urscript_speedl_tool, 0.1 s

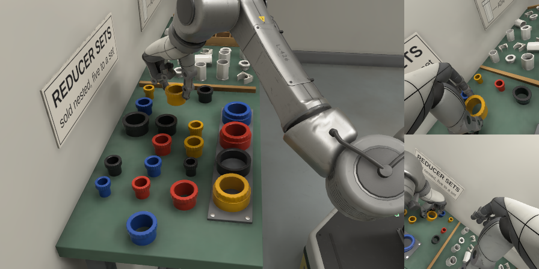R 88 155 785, 0 100 0, -100 0 2, 104, tips 9 -10 133, 25 112 135, 7 113 135, -11 113 131. L -57 388 666, 8 99 11, 80 0 -60, 25, tips 14 -22 134, 17 -78 135, 7 -49 68, -11 -46 60. Camera 469, 0 61 79, 100 0 0

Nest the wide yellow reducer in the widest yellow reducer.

speedl(in_tool([0.004, -0.002, -0.001, 0.00, 0.00, 0.00]), a=5) # right
rq_move(0) # right
set_thumb([0.000, 0.000, 0.000]) # right
set_index([0.000, 0.000, 0.000]) # right
set_middle([0.000, 0.000, 0.000]) # right
set_ring([0.000, 0.000, 0.000]) # right
speedl(in_tool([-0.112, 0.207, -0.067, 0.00, 0.00, 0.00]), a=5) # left
rq_move(231) # left
set_thumb([0.000, 0.000, 0.000]) # left
set_index([0.000, 0.000, 0.000]) # left
set_middle([0.000, 0.000, 0.000]) # left
set_ring([0.000, 0.000, 0.000]) # left
